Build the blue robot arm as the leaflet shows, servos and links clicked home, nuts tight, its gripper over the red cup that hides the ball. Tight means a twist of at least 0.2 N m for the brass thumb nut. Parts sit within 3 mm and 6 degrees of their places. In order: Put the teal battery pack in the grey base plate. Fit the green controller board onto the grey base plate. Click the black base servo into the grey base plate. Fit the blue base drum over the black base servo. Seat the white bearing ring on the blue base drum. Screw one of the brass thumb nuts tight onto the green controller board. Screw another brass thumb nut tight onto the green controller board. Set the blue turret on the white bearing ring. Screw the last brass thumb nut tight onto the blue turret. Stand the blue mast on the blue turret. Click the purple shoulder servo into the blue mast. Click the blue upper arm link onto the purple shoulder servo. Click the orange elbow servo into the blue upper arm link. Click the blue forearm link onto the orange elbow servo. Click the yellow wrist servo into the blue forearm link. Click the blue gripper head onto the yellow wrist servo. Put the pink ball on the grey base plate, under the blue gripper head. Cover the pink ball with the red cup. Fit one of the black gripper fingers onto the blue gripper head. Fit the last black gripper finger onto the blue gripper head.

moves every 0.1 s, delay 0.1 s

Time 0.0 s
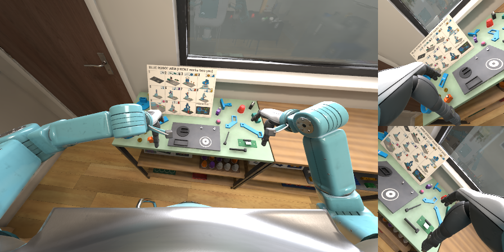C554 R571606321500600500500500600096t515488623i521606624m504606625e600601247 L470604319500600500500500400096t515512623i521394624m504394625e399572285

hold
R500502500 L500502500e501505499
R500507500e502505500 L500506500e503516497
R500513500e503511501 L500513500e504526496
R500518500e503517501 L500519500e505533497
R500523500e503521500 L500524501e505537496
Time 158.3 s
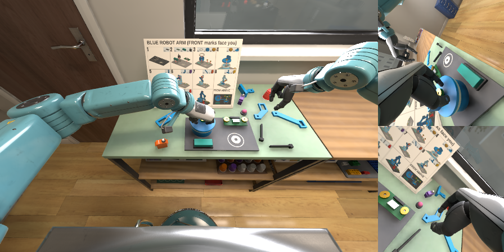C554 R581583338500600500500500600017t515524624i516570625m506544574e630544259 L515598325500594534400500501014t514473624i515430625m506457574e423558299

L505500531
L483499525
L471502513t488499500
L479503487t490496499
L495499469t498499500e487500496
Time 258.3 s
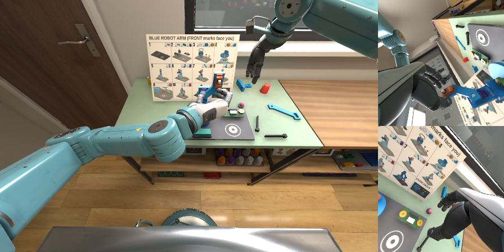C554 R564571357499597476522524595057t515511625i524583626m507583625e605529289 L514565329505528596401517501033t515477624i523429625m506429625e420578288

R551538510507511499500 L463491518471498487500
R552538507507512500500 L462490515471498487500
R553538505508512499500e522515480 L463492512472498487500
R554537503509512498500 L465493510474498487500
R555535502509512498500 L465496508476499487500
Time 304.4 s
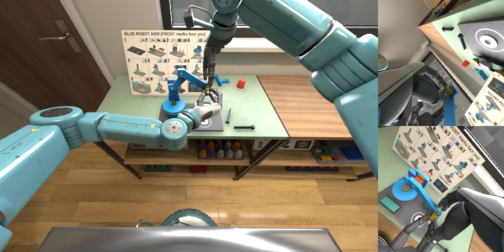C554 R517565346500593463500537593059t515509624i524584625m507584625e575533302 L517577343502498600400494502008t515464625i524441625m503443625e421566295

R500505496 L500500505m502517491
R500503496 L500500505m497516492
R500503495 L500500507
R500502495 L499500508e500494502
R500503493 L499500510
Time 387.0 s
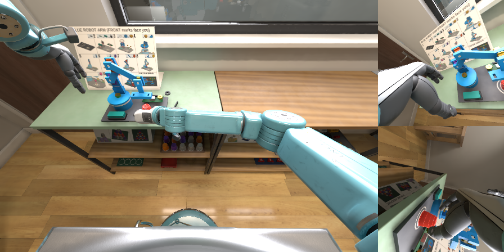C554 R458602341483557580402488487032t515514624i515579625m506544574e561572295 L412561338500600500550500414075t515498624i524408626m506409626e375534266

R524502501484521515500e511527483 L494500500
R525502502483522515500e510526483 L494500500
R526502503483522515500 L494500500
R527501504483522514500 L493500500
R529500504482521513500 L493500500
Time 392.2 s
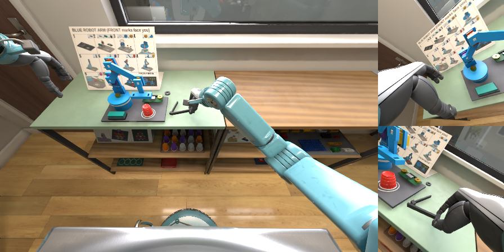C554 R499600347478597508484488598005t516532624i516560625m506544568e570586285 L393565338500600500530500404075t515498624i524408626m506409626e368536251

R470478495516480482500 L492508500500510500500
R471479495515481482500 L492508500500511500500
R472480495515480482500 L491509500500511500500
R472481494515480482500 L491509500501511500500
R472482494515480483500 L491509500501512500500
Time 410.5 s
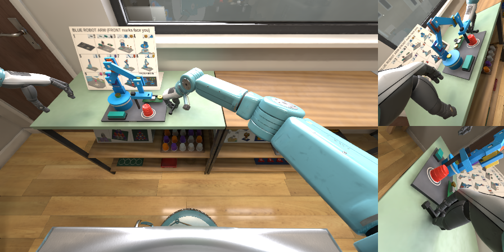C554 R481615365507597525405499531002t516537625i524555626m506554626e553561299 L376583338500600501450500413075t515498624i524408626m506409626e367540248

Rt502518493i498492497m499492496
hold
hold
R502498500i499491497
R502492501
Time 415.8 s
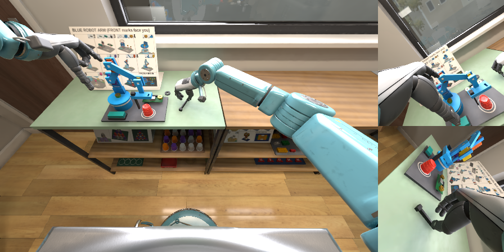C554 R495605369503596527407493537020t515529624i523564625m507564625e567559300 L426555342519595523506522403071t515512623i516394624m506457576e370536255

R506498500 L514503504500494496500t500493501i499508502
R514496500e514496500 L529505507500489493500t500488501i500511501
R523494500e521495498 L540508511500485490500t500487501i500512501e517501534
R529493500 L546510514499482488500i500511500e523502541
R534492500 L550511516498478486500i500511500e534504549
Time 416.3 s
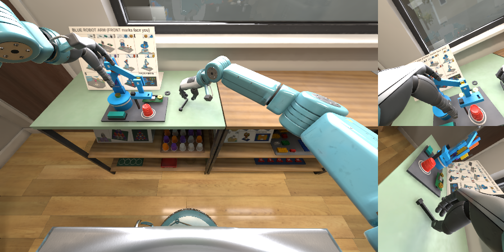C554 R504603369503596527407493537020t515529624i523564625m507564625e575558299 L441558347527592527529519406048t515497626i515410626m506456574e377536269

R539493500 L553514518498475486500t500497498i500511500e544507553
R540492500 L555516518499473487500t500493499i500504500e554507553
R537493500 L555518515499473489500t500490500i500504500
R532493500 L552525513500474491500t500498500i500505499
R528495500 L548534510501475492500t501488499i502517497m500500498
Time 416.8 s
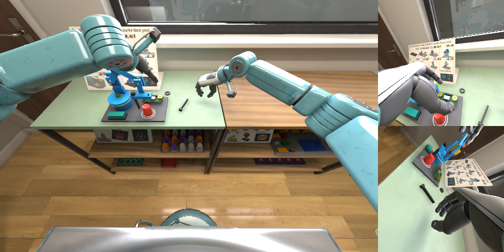C554 R523599369503596527407493537020t515529624i523564625m507564625e590557295 L469567356532586540571506430035t515489625i515421625m506456574e405542295

R525495500 L541543508502479494500t500497500i500501500m501500500e556524520
R523496500 L534548506502483496500t500499500i500498501m500500501e548525512
R523495500 L528552505502486497500t500501500i499492501m500500501e541528505
R523495500 L523555504502488497500e536530500
R523495500 L516556503502492497500e526530496
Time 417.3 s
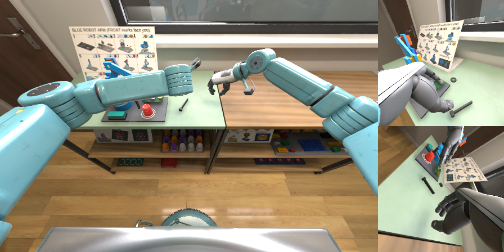C554 R536596369503596527407493537020t515529624i523564625m507564625e597556291 L487593360524583551590501456030t515484624i515422625m506456574e430556301

R523496499 L508553501501496498500e516527494
R518497500 L503538500
R512498500 L501520500500500500500
R506499500
L500502500
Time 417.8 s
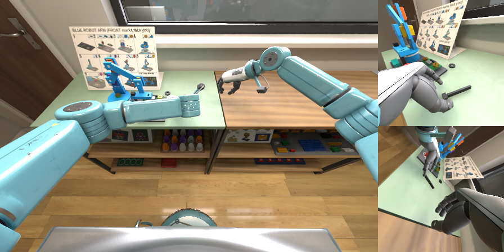C554 R544595369503596527407493537020t515529624i523564625m507564625e601555289 L489610360523582552591500460030t515484624i515421625m506456574e435564298

hold
hold
L498503500t500497500i500503500
L497508500t500494500i500505500
L498511500
L499512500t500496500i500505500
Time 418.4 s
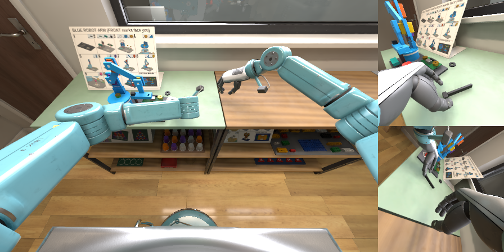C554 R544595369503596527407493537020t515529624i523564625m507564625e601555289 L488613360523582552591500459023t516479624i515426625m506456574e434566298

L500510500t500497500i500505500
L500507500t500497500
Lt500497500i500505500
Lt500497500i500505500
Lt499496500i500505500
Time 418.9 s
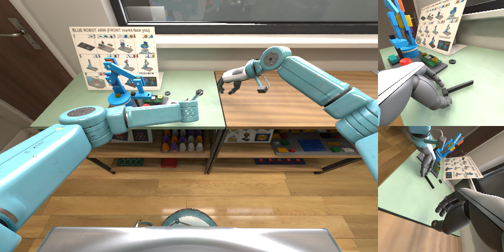C554 R544595369503596527407493537020t515529624i523564625m507564625e601555289 L488615360523582553591500459016t516476624i515432625m506457574e435567297

Lt499496500i500505500
Lt499496500i500505500
Lt499496500i500505500
Lt499496500i500505500
Lt499495500i500505500
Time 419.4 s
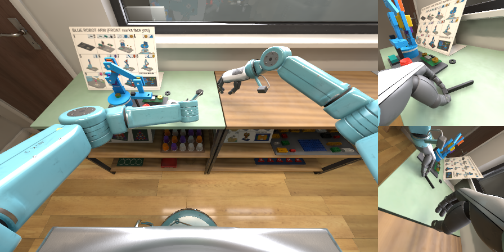C554 R544595369503596527407493537020t515529624i523564625m507564625e601555289 L488615360523582552591500459007t516471625i516439626m506457574e435567297

Lt499495500i501506500
Lt499499499i500502499
Lt499495498i501506498m500500499
R500500499 L500497500t499492498i501508497m500500497
R499499498 L500490500t500491498
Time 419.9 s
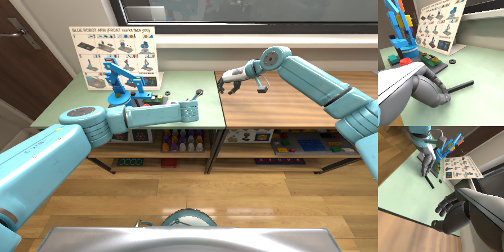C554 R544595369503596527407493537020t515529624i523564625m507564625e601555289 L488615360523582552591500459005t516469624i516442625m506456573e435567297

R499498496499500500500 L500482501t500493498i501506498m500500497e497489504
R499498494498501501500 L500478500500501500500t501496499i501504499m500500497
R498497492498501501500 L499477499500504504500m500500497
R498497491498501500500 L498478499501508508500m500500497
R498497491498501500500 L496481498501514514500
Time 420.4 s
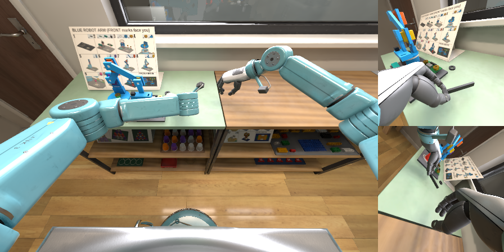C554 R543594366503597524408493538020t515529624i523564625m507564625e603555288 L488604360522583551589505454005t516469624i516442626m506456569e432561299

R498497491498501500500 L493484497502519520500
R498497492498501501500 L492485497502522522500e485477504
R498497492498501501500 L493485496502522522500e484475503
R498497492497501500500 L493485496502522523500t500495499i500505498e484475502
R498497492497501500500 L493485496502522523500t501494499i501506498m500500499
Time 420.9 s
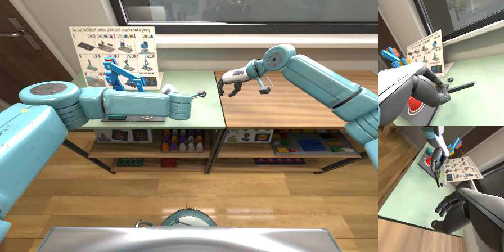C554 R542592361503598520409494540020t515529624i523564625m507564625e605554287 L483596358507587549557537426005t516469624i516442626m506456568e425550301

R497496492498501501500 L493484496501522523500t501493498i501507498m500500498
R497496491498501501500 L494484496501522523500t501492498m500499497
R498497490497501500500 L493484496502522523500i501508498e485473497
R498497491497502500500 L493484496502521522500t501492498m500499498e483471495
R497496490 L493483495501521523500t501493498i501507497e484471494
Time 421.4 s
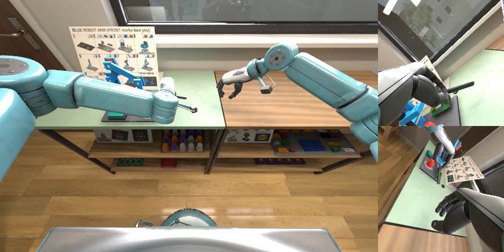C554 R541590356503599516410496542020t515529624i523564625m507564625e606553286 L479588356490585552504553415005t516469624i516442626m506455564e416536299

R497496490498501501500 L494483494501521523500i501506498m500500499e483472492
R498496490497501501500 L493483494501521523500t501494498i501505498m500501501e483471490
R498496490497501501500 L493483494502521523500i501506498e484472489
R497496489497501500500 L492484493502522523500t500495499i500506498e484473487
R497496491497502500500 L492484492502522523500t500494499e483474485
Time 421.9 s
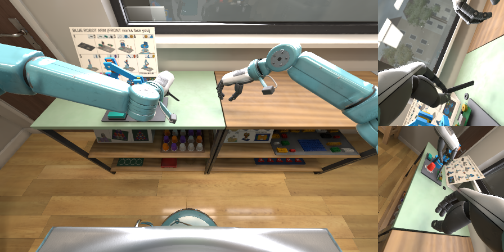C554 R539588350502599511410497544020t515529624i523564625m507564625e608552285 L475578352478576561450545426005t516469624i516442625m506456565e408521294

R497496491e503495498 L491484491502522523500e483473483
R498497490498501501500e504495497 L491485490502522522500e480480481
R498496491497501501500 L491484489503522522500t501493498i501507498e478486480
R498498492497501500500 L490486489504522522500i501506498e476491479
R497497492498501500500 L490486490504522522500i501507498e478493479
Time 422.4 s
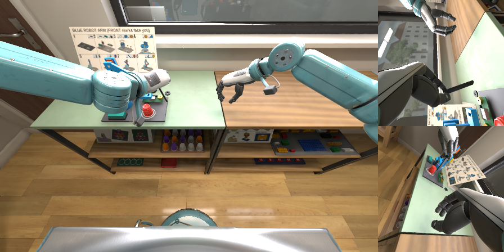C554 R538586346501600507412498547020t515529624i523564625m507564625e610551284 L470570348476562575412519457005t516468624i516442625m506456565e397512284

R498497492498501501500 L489486489504522522500t500492498i501508498m500500499e478496478
R498497492498501501500 L489485488504522523500m500499498e480496478
R498497492498501500500 L489486489505521522500e482493478
R498497492498501500500 L490489493504518519500e488492482
R498497492497501500500 L492493499503514515500e493493488
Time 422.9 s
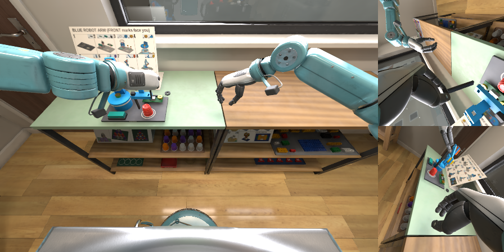C554 R537585341501600503413499549020t515529624i523564625m507564625e611550283 L465562342486548587402483493005t516468624i516442626m507455563e387509273

R498497492 L495500508502508509500t501494499i501507498e498500498
R498497493498501501500 L497505514501503504500t501496499i501504498m500501501
R499499495 L498507514500501501500m500501503
R499499497 L498506512t500496499m500501503
Li500504499m500500503
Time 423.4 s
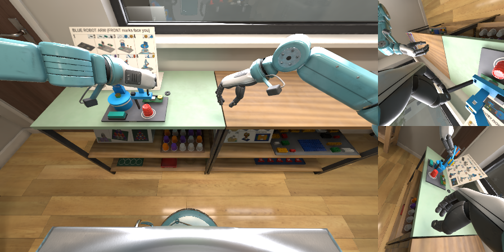C554 R536584338500600500413500550020t515529624i523564625m507564625e612549282 L463564348489545588403475501005t517469624i516441625m507456566e387510274

L500501502
hold
hold
L500503500501498500500
L499505500502496500500
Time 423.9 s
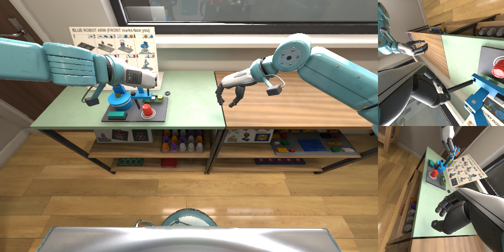C554 R536583338500600500413500550020t515529624i523564625m507564625e612549282 L463565349488545589403475500005t517469624i516441625m507456567e387511275

L499505500
L499503500
L500502499
L501501498
L499500500498500497500
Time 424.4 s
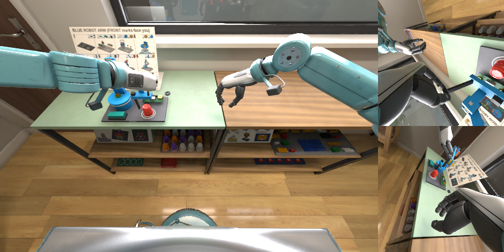C554 R536584338500600500413500550020t515529624i523564625m507564625e612549282 L463566348486544589403475497005t517469624i516441625m507456567e387513275

L496499502497500494500
L492499504495500491500
L489500505494500488500
L489500506493500487500
L490501506494500488500
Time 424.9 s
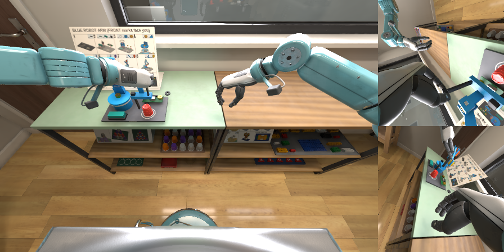C554 R536584338500600500413500550020t515529624i523564625m507564625e612549282 L459566350494554584400492498005t516469624i516441625m507456567e383515271

L494500504497500493500
L497500501499500497500
hold
hold
L500503501
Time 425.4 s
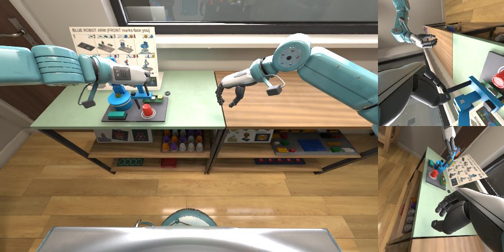C554 R536584338500600500413500550020t515529624i523564625m507564625e612549282 L458567351498556583400499498005t516469624i516441625m507456567e381515270

L500508501
L500514500
L500518500
L500522500
L500524501
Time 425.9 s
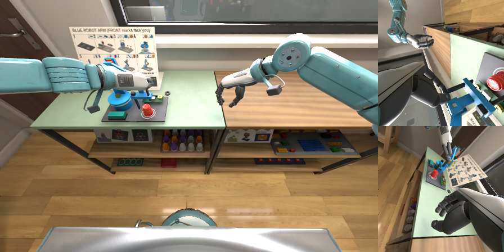C554 R536584338500600500413500550020t515529624i523564625m507564625e612549282 L458574351498556583400499498005t516469624i516441625m507456567e380522272

L500523500
L500520500
L501515500
L501511500
L500506500
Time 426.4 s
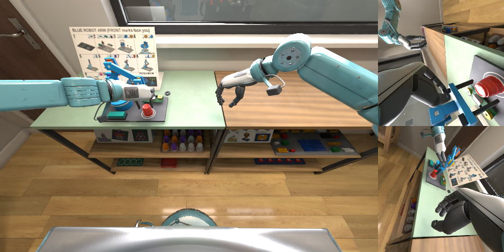C554 R536584338500600500413500550020t515529624i523564625m507564625e612549282 L458584351498556583400499498005t516469624i516441625m507456567e380531273

hold
hold
Lt500497499i501503499
Lt500499500i500501500
Lt500501500i500499500
L500500500499500500500t500501500i500499500
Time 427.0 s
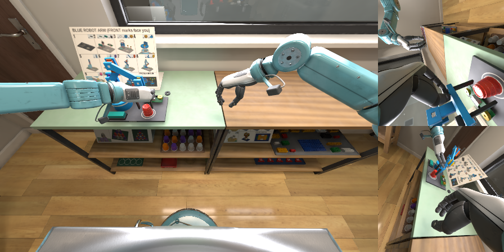C554 R536584338500600500413500550020t515529624i523564625m507564625e612549282 L458584351498556583400499498006t516469625i516441626m507456567e380531273

L500499499t500502500i500498500
L500497496t500503500i499497500
L500492487t500505500i499493500m500500501
L501485479i499492500m500501503
L505478474t499502500i500494500m500502504
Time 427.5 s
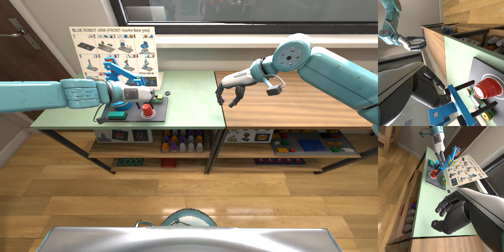C554 R536584338500600500413500550020t515529624i523564625m507564625e612549282 L458582348498557582400499498013t516474625i515435626m507456568e378529270

L510474475t499501500m500501504
L518471484
Re500501500 L525470493m500500502e512478511
L527472498m500499502e516478515
L525476500e516480514
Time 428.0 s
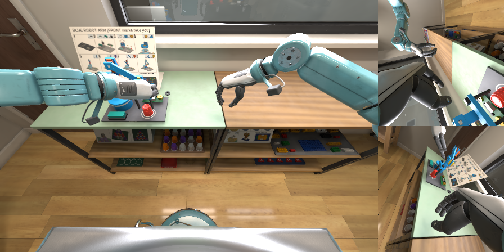C554 R536584338500600500413500550020t515529624i523564625m507564625e612550282 L467567339498557582400499498016t515475625i515431626m507457573e381520272

L517483500
L510489500
L505495500
hold
L500500500
